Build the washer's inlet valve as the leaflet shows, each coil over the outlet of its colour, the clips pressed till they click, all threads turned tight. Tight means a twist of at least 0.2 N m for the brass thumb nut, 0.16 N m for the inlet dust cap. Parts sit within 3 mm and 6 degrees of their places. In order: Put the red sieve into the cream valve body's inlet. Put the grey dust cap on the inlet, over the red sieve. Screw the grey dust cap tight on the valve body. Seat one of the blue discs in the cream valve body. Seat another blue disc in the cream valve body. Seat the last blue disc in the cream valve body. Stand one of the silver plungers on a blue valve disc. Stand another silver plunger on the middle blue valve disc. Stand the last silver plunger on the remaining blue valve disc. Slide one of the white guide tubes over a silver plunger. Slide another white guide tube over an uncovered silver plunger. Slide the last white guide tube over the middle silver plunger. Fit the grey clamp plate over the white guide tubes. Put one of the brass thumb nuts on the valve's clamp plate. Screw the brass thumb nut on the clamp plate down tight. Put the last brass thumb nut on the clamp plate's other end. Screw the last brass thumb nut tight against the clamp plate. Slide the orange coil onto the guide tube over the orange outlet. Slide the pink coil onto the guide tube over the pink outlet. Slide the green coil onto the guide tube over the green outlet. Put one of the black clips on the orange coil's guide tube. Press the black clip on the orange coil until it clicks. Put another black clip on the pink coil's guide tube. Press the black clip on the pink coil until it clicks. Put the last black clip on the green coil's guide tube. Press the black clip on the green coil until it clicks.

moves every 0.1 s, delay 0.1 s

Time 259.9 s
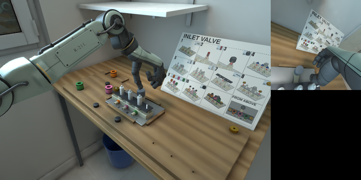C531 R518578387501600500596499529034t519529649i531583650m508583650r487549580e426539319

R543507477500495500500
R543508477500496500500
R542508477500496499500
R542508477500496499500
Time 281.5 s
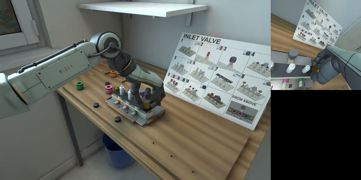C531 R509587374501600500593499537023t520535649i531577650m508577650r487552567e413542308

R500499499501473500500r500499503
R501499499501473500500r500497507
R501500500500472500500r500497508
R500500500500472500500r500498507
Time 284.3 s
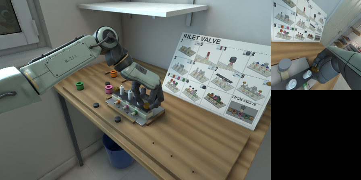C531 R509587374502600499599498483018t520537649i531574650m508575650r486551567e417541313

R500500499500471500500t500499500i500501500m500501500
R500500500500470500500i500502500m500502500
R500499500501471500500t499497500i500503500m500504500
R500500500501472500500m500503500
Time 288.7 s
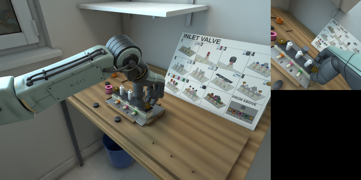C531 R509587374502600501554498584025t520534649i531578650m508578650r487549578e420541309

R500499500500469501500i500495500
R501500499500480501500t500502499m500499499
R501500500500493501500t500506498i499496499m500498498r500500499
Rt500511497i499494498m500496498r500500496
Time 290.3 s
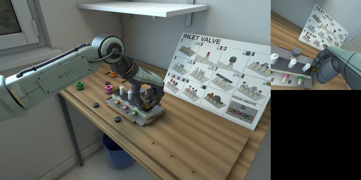C531 R509587374502600501595498532016t520538648i532573650m508574649r487551568e413542308

R500499500500529500500
R500500500499531500500
R500499500499526500500
R500499500500512500500
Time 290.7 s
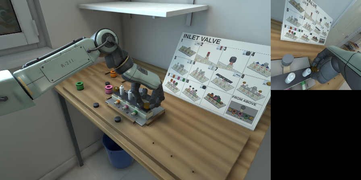C531 R509587374502600500599498483016t520538648i532573650m508574649r487551568e417541314

hold
R500499499500500500500
hold
hold
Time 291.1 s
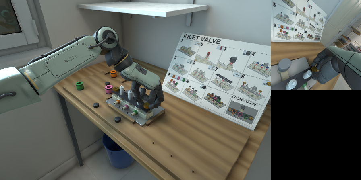C531 R509587374502600500598498481016t520538649i531573650m508574649r487551568e417541314

Rt501507498i499496499m500497499
R500499499500497501500t500501500i500499500m500499500
R500499499500486501500t500499500i500501500m500501500
R500500499500474500500
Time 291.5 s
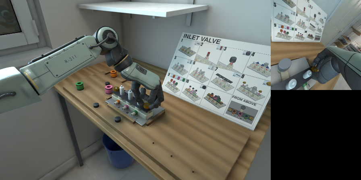C531 R509587374502600500599498486018t520537649i532574650m509574650r487551568e417541313

R499500500500470499500t500499500i500501500m500502500
R499500500500471500500i500501500
R500500500501472500500t500497500i500503500m500503500
R500500500501473500500t500498500m500503500
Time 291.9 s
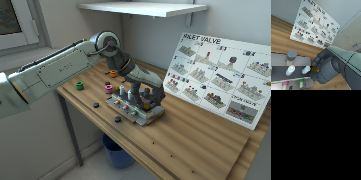C531 R509587374501600500595499530021t520536649i532576650m508576650r487551568e413542308

R500500500501473500500m500502500r500500501
R500499499501473500500i499501500r500498506
R500500499500473500500t499500500r500497508
R501500500500472500500r500498508
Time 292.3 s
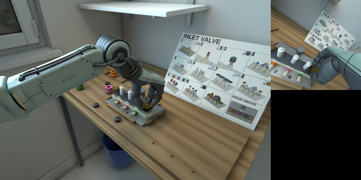C531 R509587374501600501575498567025t520534649i531578650m508579650r487549571e415542308

R501500500500472500500t499502500i500497500m500499500r500500507
R501500500500470500500t500505500i500494500m500496500
R500501499500468501500t500506500i500494500m500495500
R500500499500474501500t500501500i500495500m500495500
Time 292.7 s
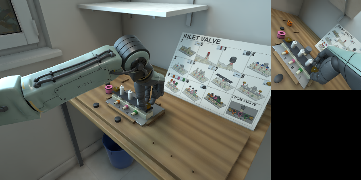C531 R509587374502600502537498593020t520536649i531574651m508576650r487548580e425540310

R500500500500487501500t500503499i500497499m500499500
R500500500t500508498i499495498m500498499r500500498
Rt501513496i499493497m499497498r500500496
R499500500500507500500t501515496i498492498m499496498
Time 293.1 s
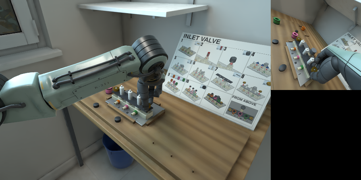C531 R509587374500600502520498598017t520537649i531573650m508574650r487549578e428539311

R500500500500521500500t501510497i499494498m500497498r500500496
R500499500500531500500t501509498m500497499r500500497
R500499500500531500500t501510498i499493498r500500497
R500499500500529499500t501511497m500496499r500500497
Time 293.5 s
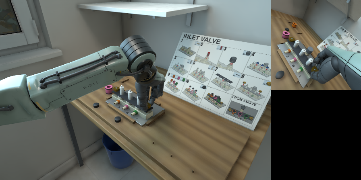C531 R509587374500600502556499583017t519538649i532573650m508574650r487549574e419541309

R500500500500528499500t502513496i498492497m500495498r500501497
R500500500500528499500r500501497
R500499500500527500500r500501497
R500499500500527500500
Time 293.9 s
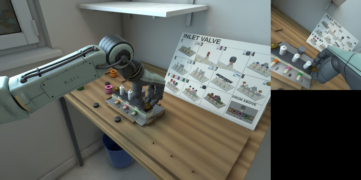C531 R509587374501600501586498551016t520538648i531573650m508574649r487550570e413542307

R500499500500527500500r500501498
R500499500500527500500
R500499500499528500500
R500499500499530500500
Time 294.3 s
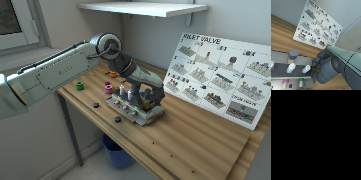C531 R509587374502600501599498517016t520538648i531573650m508574649r487551568e414542310

R500499500500530500500t501510497i499493498r500501500
R500499499500520500500t500504499i499497499m500498499
R500499499499506500500t500499500i500501500m500501500r500499500
R500499499499490500500r500499500
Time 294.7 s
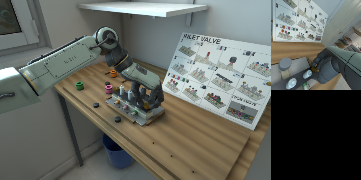C531 R509587374502600500598498481017t520537649i531574650m508574649r487551568e417541314

R500500499500476500500i500501500m500501500
R499500499501470500500t500500499i500501500m500501500
R499500499500470500500t500498500i500502500m500503500
R500500500500471500500i500502500
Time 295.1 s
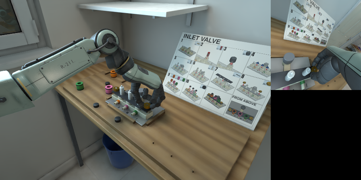C531 R509587374502600500598498522021t520536648i531576650m508576649r487550568e414542309

R500500500501472500500
R500499500501473500500i500502500r500499505
R500499500501473500500r500498507
R501500500501473500500i499501500r500498508
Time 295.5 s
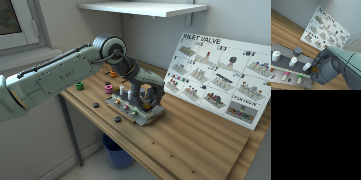C531 R509587374502600500583498556024t520534649i531578650m508578649r487550571e414542308

R501500500500472500500r500499506
R500500500500471500500i500499500r500500505
R500500500501470501500t500504500i500495500m500497501
R500500499500469501500t500505500i500494500m500496501
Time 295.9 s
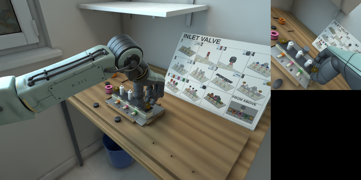C531 R509587374502600501550498586024t520534649i531578650m508578649r487548579e421541309

R501499499500472501500i500494500m500495500
R501500500500484501500t499501499i500498499m500499499
Rt499506498i499496498m500498498r500500499
Rt500511497i499495498m500496498r500500496
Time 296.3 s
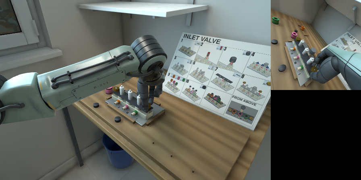C531 R509587374501600502520498598019t520536649i531574650m508574649r487548579e428539311

R499499500500505500500t500514496i499493498m500495498
R500500500500518500500r500500496
R500500500500529500500t501512497r500500497
R499499500500532500500r500500497
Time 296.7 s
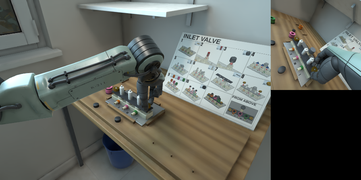C531 R509587374500600501538499592017t519538648i531573650m508574649r487548575e422541310

R499499500500530499500r500501497
R500500500500528499500m499494498r500501497
R500500500500527499500
R500499500500527499500t502512497r500501497
